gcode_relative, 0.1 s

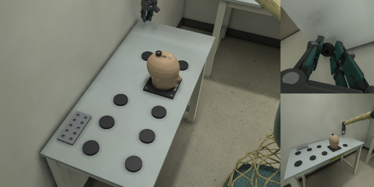R 955 -624 870, 19 -21 -96, 75 66 0, 25. Base. Camera 483 945 1932, 21 -65 -73, -95 -31 0

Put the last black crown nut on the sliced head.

G91 G1 X-11.3 Y21.4 Z12.0 A-0.1 B-0.2 C1.0 S0.0
